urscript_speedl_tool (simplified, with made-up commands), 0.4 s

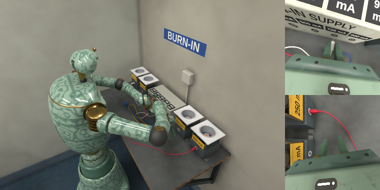R 141 862 723, 34 87 -36, -75 2 -66, 32. L 73 897 992, 50 82 28, 48 0 -88, 12. Base. Camera 960, -3 59 81, 100 5 0

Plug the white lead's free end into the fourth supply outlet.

right: speedl(in_tool([0.000, 0.000, 0.000, 0.00, 0.00, 0.00]), a=5)
right: rq_move(182)
left: speedl(in_tool([0.010, 0.000, 0.006, -0.02, 0.00, 0.03]), a=5)
left: rq_move(255)
set_base([0.000, 0.000, 0.000])
